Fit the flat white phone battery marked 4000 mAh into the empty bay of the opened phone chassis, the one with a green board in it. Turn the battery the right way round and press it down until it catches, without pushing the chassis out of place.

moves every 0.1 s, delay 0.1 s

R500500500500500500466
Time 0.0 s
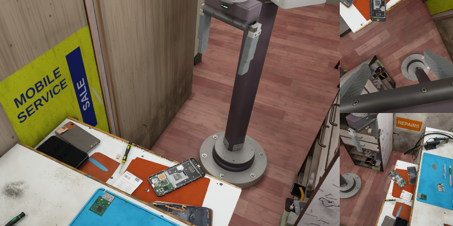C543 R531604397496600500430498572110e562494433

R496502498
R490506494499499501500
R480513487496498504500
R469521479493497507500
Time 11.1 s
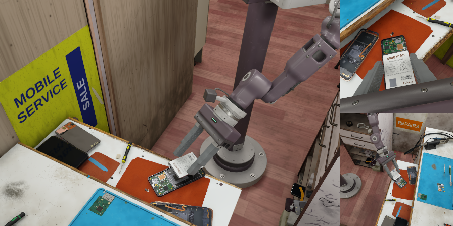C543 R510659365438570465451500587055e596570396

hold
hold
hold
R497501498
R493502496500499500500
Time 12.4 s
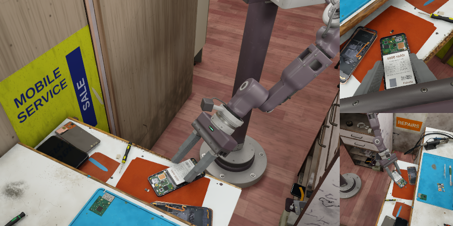C543 R508664363438571466452500588055e594576397

hold
R500500500
hold
hold
R500500500500500500513
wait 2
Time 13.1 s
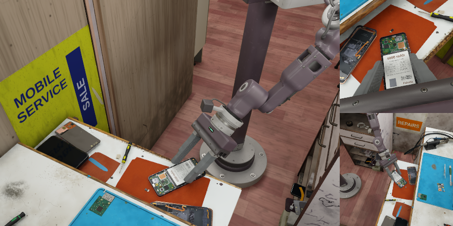C543 R508665363438571466452500588056e594577398

hold
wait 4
R500498500
R500495500
R500494500
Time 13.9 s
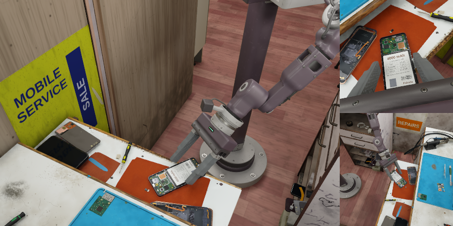C543 R508664363438571466452500588068e594577397

R500495500
R500497500
R500498500
hold
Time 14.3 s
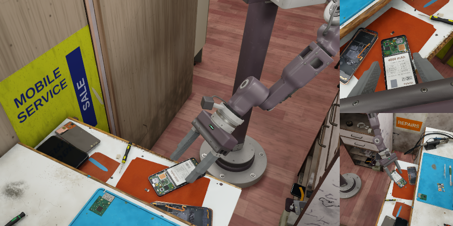C543 R508663363438571466452500588068e594575397

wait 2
R500501500500500500460
R500501500500500500460
R500502500500500500460
R500503500
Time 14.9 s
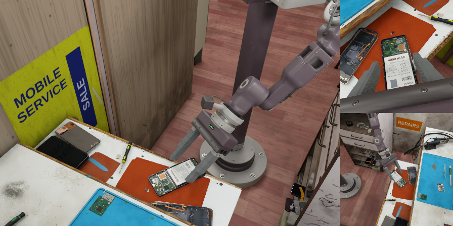C543 R508663363438571466452500588068e594575397

R500504500500500500460
R500504500500500500475
R500506500
R500508500
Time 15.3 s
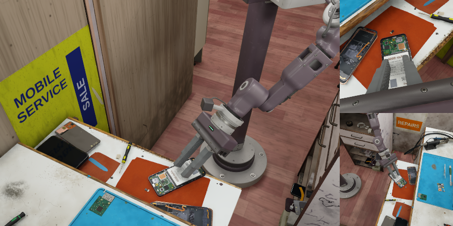C543 R508664363438571466452500588019e594576397

R500510500
R501513500
R501515501
R501517503
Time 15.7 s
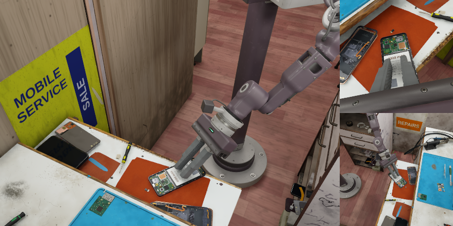C543 R508665362437570465452500588019e595579398

hold
R500516505
R499511505
R500505504
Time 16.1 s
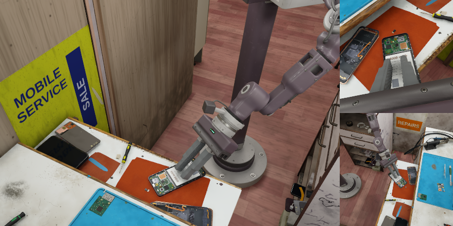C543 R508665361436569465452500588019e596580398

R500497503
R500491502
R499491500
R500495500
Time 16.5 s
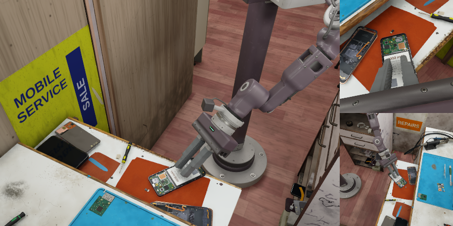C543 R508664363438570466452500588019e595576397

hold
hold
hold
R500495500500500500540e497492498
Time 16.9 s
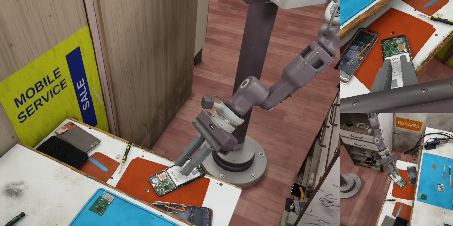C543 R508662363438571466452500588019e594575397

R500489500500500500540
R502479501500500500540
R504471502500500500540
R507466504500500500540
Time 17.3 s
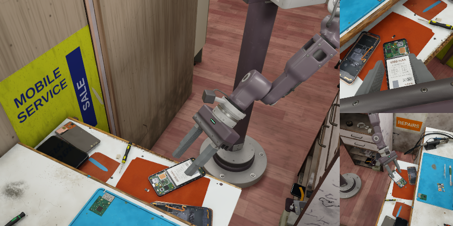C543 R508657363438571466452500588059e594569396

R510465506500500500540
R511470506500500500540
R511476506500500500532
R508484505
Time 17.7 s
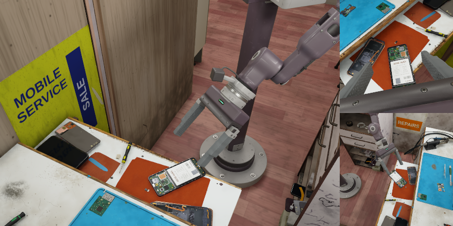C543 R512644365438571466452500588109e597555395

R506490503
hold
R501498500
hold
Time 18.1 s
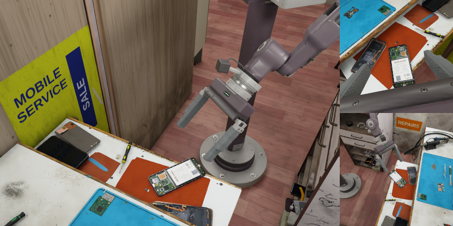C543 R514640366438571466452500588110e600550395

R500500500
hold
hold
hold
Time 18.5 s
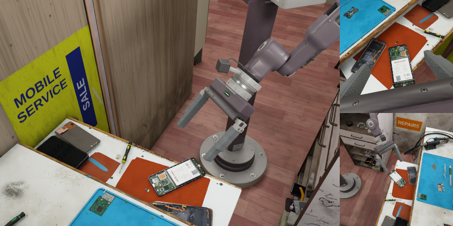C543 R514640366438571466452500588110e600550395

hold
hold
hold
hold
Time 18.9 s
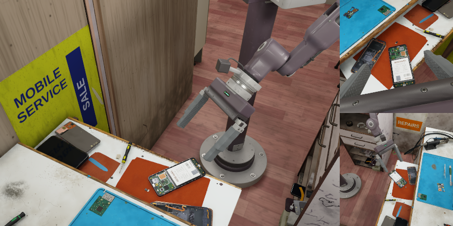C543 R514640366438571466452500588110e600550395

done
